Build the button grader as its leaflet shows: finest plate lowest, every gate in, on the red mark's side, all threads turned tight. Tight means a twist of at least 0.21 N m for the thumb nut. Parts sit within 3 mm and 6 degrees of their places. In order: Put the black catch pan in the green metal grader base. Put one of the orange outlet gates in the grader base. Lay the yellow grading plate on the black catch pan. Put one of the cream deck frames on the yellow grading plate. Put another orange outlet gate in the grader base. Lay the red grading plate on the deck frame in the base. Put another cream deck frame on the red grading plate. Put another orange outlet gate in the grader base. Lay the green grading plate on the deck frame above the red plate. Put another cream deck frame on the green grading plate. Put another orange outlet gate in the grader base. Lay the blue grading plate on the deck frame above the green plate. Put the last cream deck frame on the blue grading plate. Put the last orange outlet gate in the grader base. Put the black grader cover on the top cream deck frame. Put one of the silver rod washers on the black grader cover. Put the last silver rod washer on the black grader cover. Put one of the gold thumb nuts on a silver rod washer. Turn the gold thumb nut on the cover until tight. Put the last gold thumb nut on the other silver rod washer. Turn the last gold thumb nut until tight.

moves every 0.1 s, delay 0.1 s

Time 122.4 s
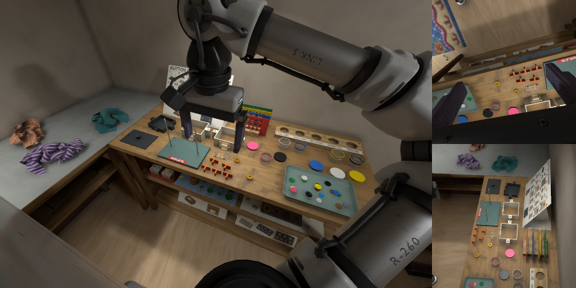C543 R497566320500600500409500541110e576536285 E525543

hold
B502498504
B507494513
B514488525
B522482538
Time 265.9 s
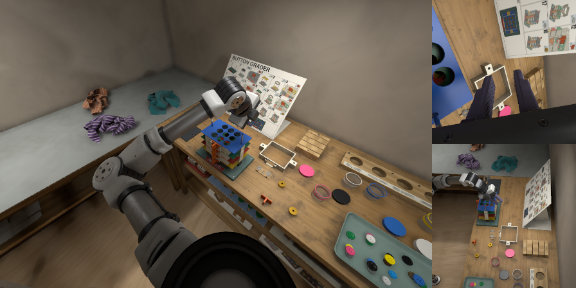C547 R542603377541580543554440559028e447588317 E510547

R559505514485500513500
R555509512486500513500
R543521509486500514500
R530534505486500514500
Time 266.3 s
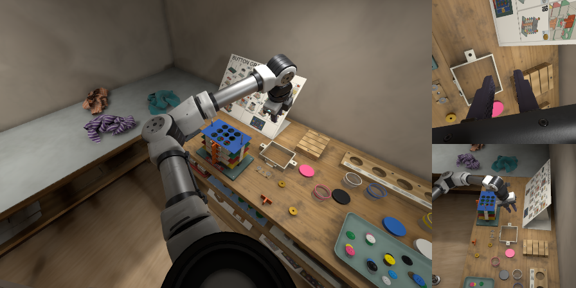C547 R566606382524594524563466570028e476576333 E510547

R514550502486500513500
R504558499486500512500
R498552498490500509500
R499538498494500505500
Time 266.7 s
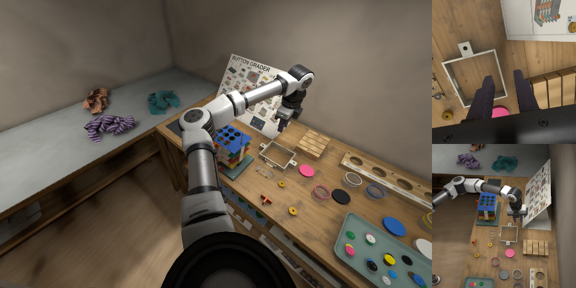C547 R571627383505600504567494574028e491581337 E510547

R499524499498500503500
R499514499499500502500
R500506500
R500502500
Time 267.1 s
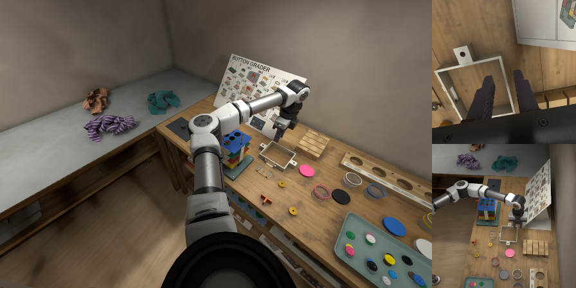C547 R571636382501600500567499574028e493584337 E510547

R500501500
hold
hold
hold
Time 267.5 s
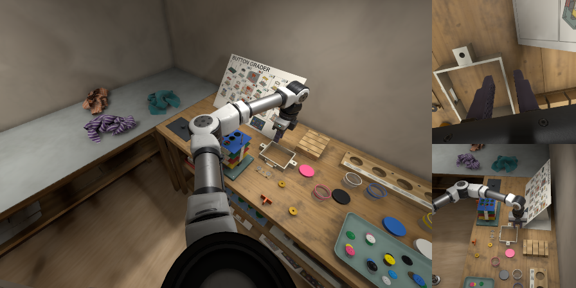C547 R571637383501600500567499574028e493584337 E510547

R500506500
R500512500
R500518500
R500520500500501500500
R500520500
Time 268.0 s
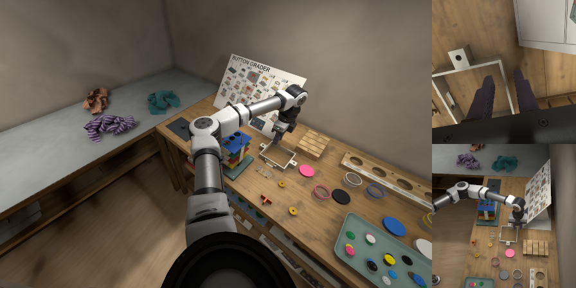C547 R571642383501600500567499574028e493587337 E510547

R500517499
R500510499
R500503500
hold
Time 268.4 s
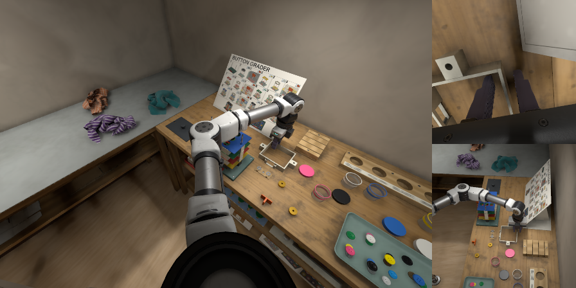C547 R571648382501600500568499573028e493590336 E510547

R500500500500500500472
hold
hold
hold
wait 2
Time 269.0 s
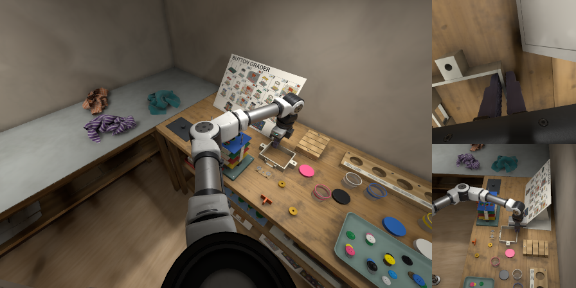C547 R571648382501600500568499573004e493590336 E510547

hold
hold
R500488500
R500474500
R500455500
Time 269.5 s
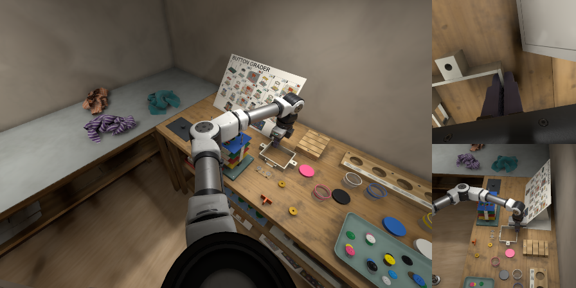C547 R571645382501600500568499573003e492587336 E510547

R499443500
R498437500
R494438500e502472500
R484443501e492469497
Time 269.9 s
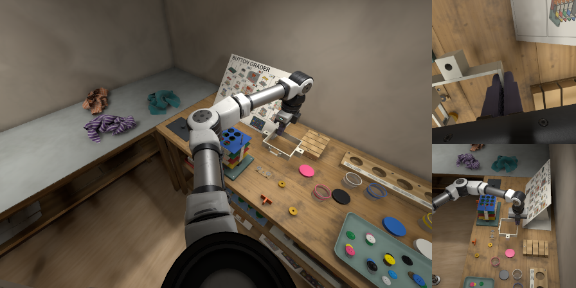C547 R570625382501600500568499573003e493578337 E510547

R473451502e481462493
R459460502e468458488
R449468501
R441473502
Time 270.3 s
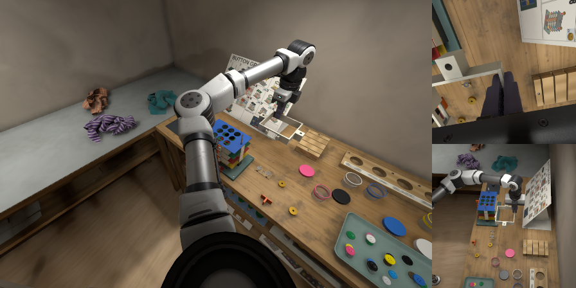C547 R557602383501600501568499573003e481560332 E510547

R438476502e457482481
R437476503e459477477
R442478502
R460492501
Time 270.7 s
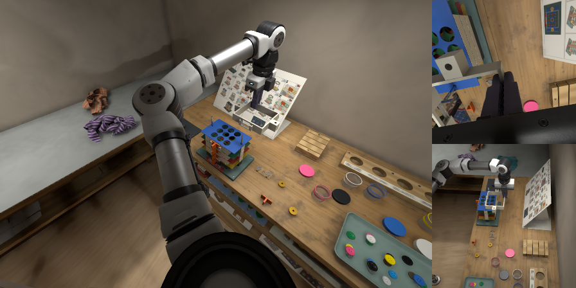C547 R531592384501600501568499573003e464553324 E510547

R481506501
R494510501
R497506500
R498503500
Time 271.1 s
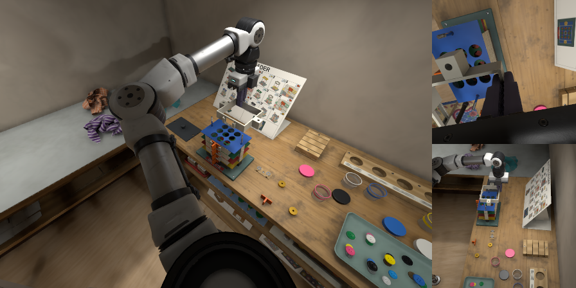C547 R523593384501600500568499573003e460554322 E510547

R499501500
hold
hold
R495501499
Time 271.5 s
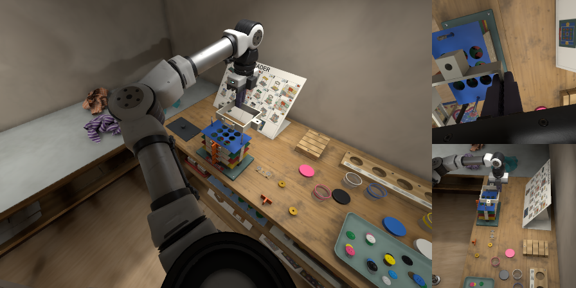C547 R523593384501600500568499573003e459554322 E510547

R489504499
R481507499
R476509499
R480511499
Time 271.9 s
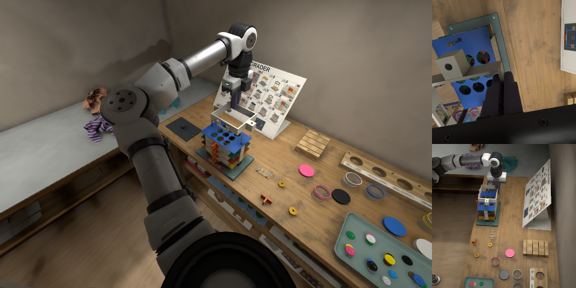C547 R517595384501600501568499573003e456555320 E510547

R489511499
R495508500
R498505500
R499502500
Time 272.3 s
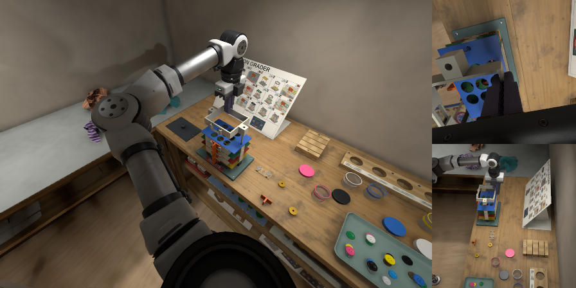C547 R512600384501600500568499573003e452557318 E510547

hold
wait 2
R500501500
R499503500
R499505500
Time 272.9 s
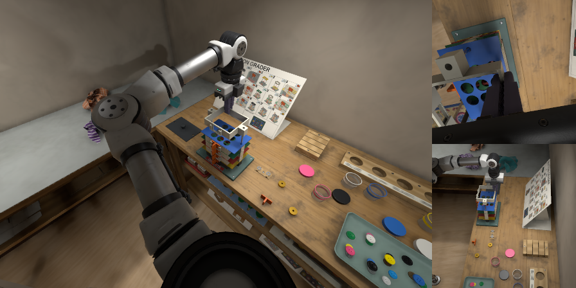C547 R512600384501600501568499573003e452558318 E510547

R500506500
R500505500
R500503500
hold
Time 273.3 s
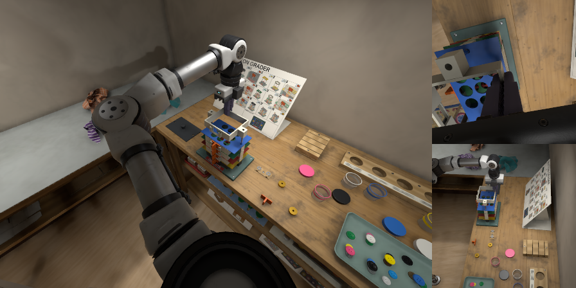C547 R512602384501600501568499573003e451559318 E510547

hold
R500512500
R500523499
R500526500
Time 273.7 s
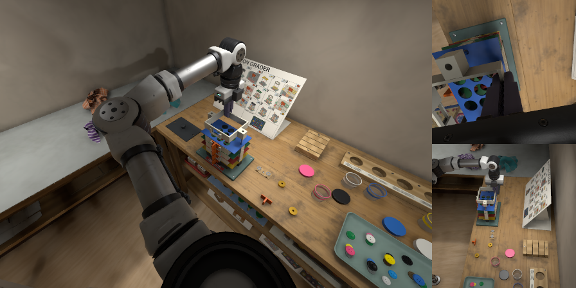C547 R512607384501600500568499573003e451561318 E510547

R500521500
R500512500
R500504499
hold
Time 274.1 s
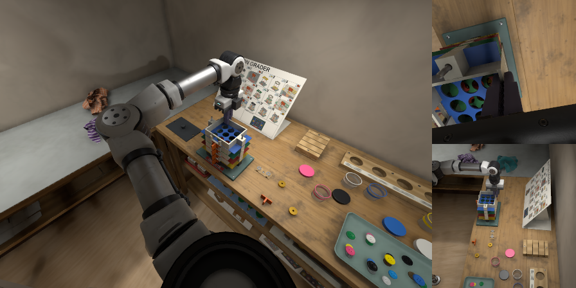C547 R512613383501600500568499573003e450564318 E510547

hold
R500500500499500500515
hold
hold
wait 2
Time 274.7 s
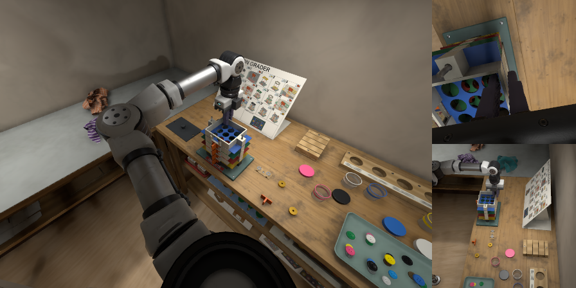C547 R512613383501600500568500573018e450564319 E510547

hold
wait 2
R500488501
R501475499500502500524
R505466489501510500500
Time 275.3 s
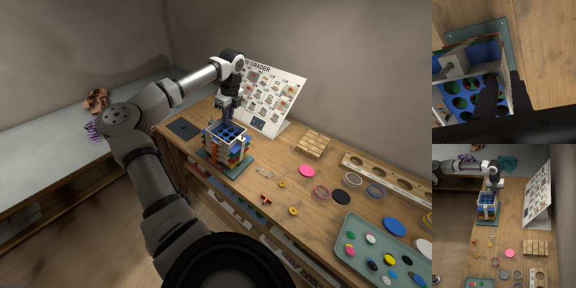C547 R513608383501600500569500573018e451561318 E510547

R510468476501518500500
R517479459500524500500
R523492446499526500500e488501491
R526499439500526500500e489506493
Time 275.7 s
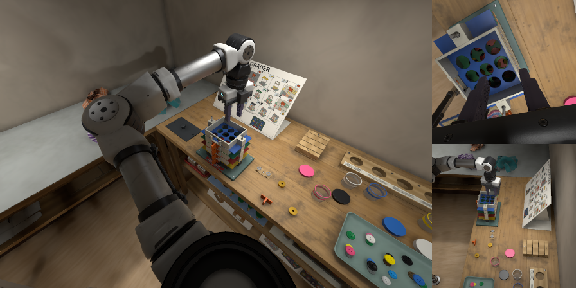C547 R519599368501600500588499548042e448558315 E510547

R527501437500526499500e493504495
R527501437499526500500e496495495
R527500438499526500500e501483495
R527500438499526500500e505485499
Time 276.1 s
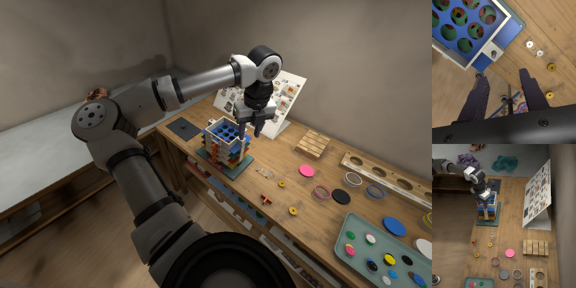C547 R530599342501600501599499512042e446555312 E510547

R527501438499526499500
R524508444499526499500
R520517453499527500500
R516531465499527500500
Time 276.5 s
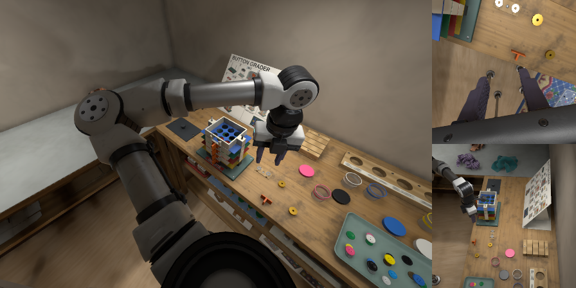C547 R540602319501600501597499474042e450554316 E510547

R511544477499526500500
R506556489499526499500
R502560496500525499500
R500552499500518500500e500534506
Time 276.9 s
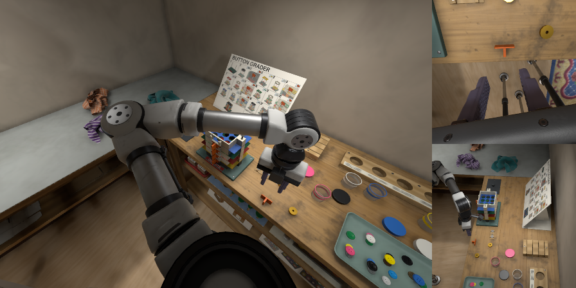C547 R543624312501600500580499440042e452567321 E510547

R500538499500510500500e499523503
R501524500500505500500e500514502
R500514500501503500500
R500506500
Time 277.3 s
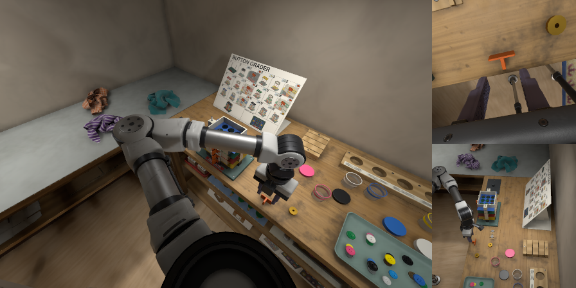C547 R543636312501600500573499432042e453574322 E510547

hold
R500500501
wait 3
R500506500500500500484
R501512500
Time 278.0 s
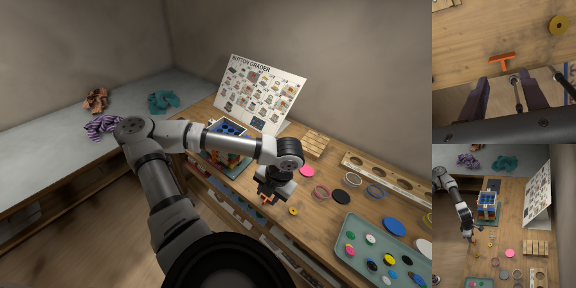C547 R543636312501600500573499432042e453575322 E510547

R501518500
R501520500
R500520500
R500517500
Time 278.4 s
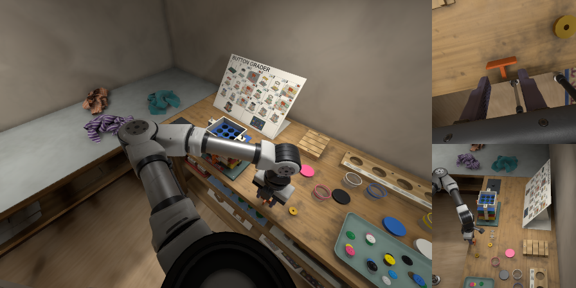C547 R543643312501600500573499432032e453577323 E510547

R500510500
hold
hold
R500500499499500500474
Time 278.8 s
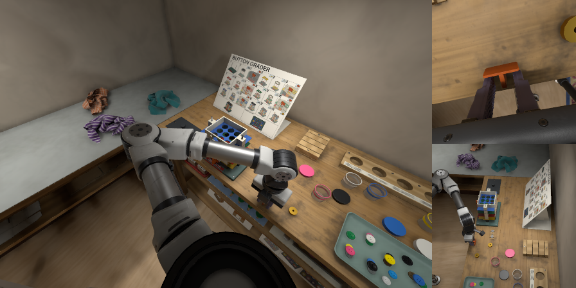C547 R544648312501600500573499432026e454580323 E510547

hold
R500500500
hold
hold
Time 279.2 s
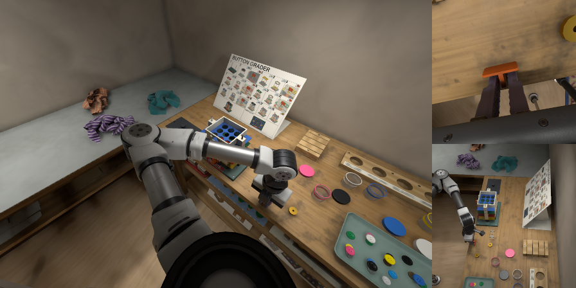C547 R544648312501600499573499432006e454580323 E510547

hold
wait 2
R500485500
R500469500
R500453500
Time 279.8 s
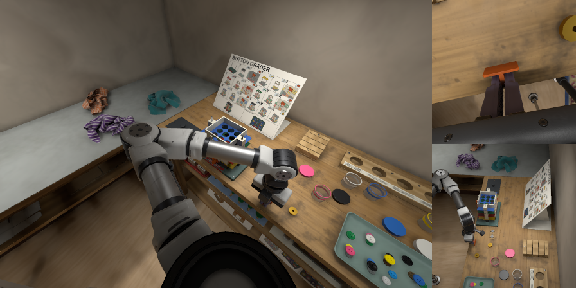C547 R544643312501600499573499432005e453576322 E510547

R499444501500500500500
R496442503e495476494
R492446506
R485455514
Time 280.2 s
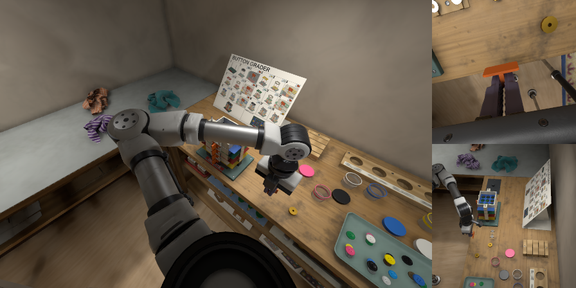C547 R542621313502600500573499432005e451566320 E510547

R477464522
R467474530
R460481535e470488469
R456486539e471489468
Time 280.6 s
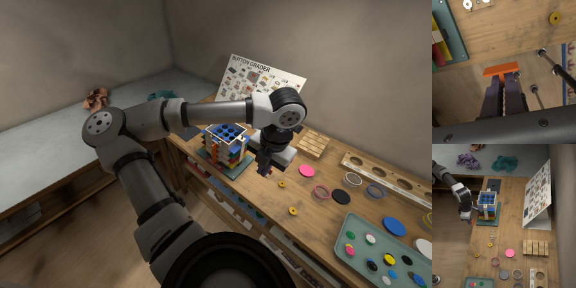C547 R533608321502600500573499432005e444564314 E510547

R454488541e476487469
R454490541e481487472
R454489541e486491478
R455489541
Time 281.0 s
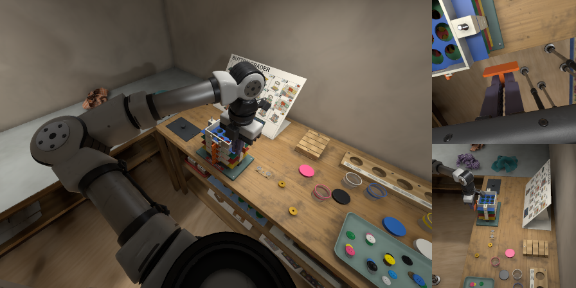C547 R515603338502600499573498432005e433558300 E510547

R458492538e493495488
R471502525e497489490
R487509512e499492494
R496511504
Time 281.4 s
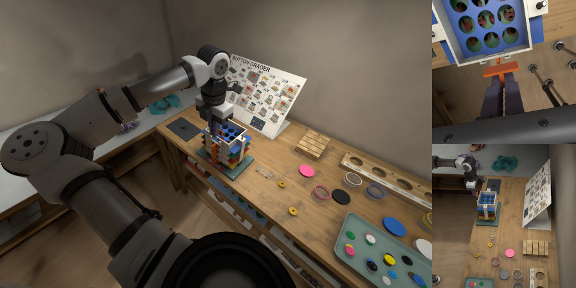C547 R498601353501600500573499432005e430556294 E510547

R499507502
R500504501
hold
hold
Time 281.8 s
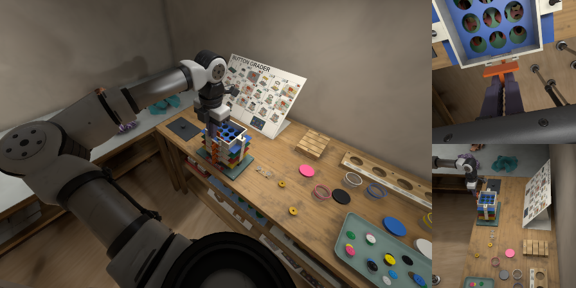C547 R497603354501600500573499432005e430556294 E510547

R500500500
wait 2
R500501500
R500504500
R500506500
R500506500
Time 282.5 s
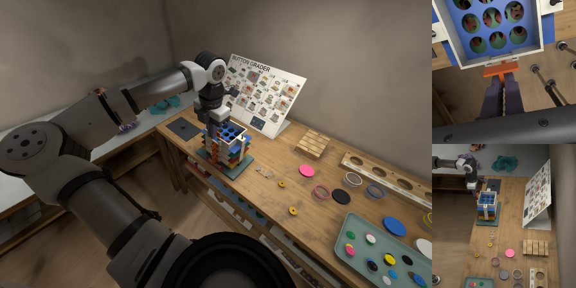C547 R497604354501600500573499432005e430557294 E510547

R501506500
R501506501
R501506501
R500505501
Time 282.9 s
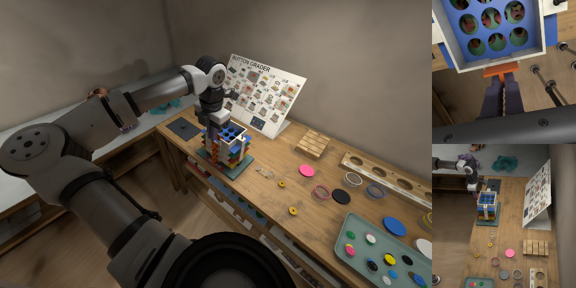C547 R497607354501600500573499432005e430558295 E510547

R500505500
R500506500
R500507500
R500506500
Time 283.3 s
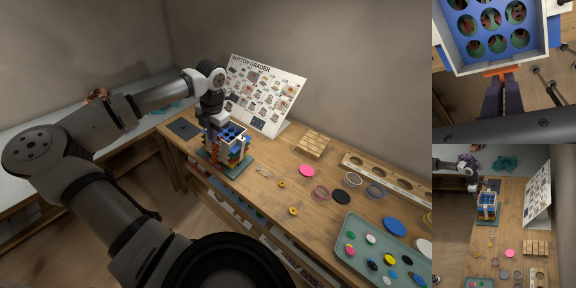C547 R497609354501600500573499432005e429559295 E510547

R500506500
R500506499
R500504499
R500502500500500501500
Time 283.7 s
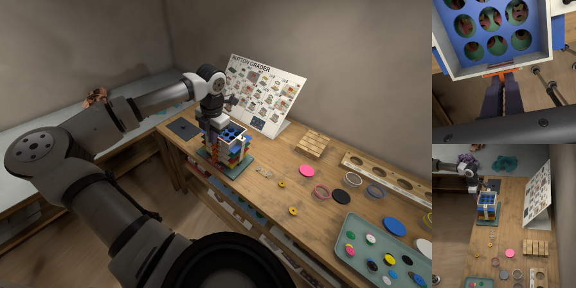C547 R497612354501600500573499432005e429560295 E510547

hold
hold
R500501500500500500510
hold
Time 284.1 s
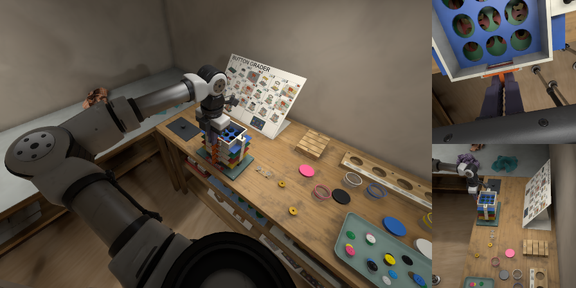C547 R497612354501600500573500432005e429560295 E510547

hold
hold
hold
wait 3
R499488502500500500535
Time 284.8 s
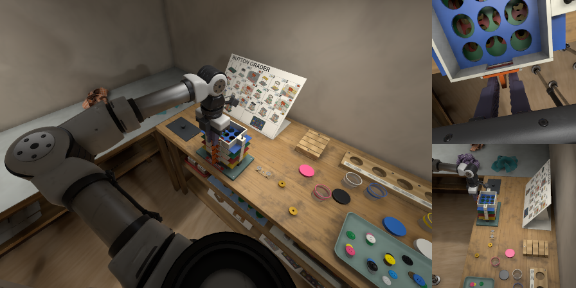C547 R497612354501600500573500432015e429560295 E510547

R496478506
R485481523
R473492541
R466498552
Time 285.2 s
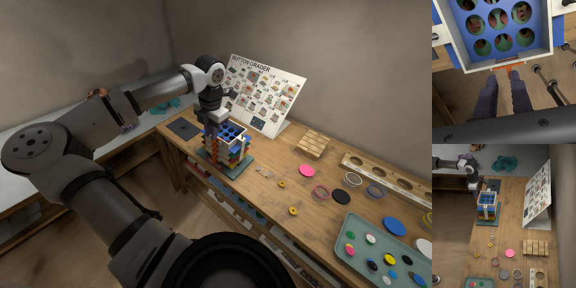C547 R493605361501600500573500432033e431558297 E510547

R465499555
R464499555
R464500555
R464500556
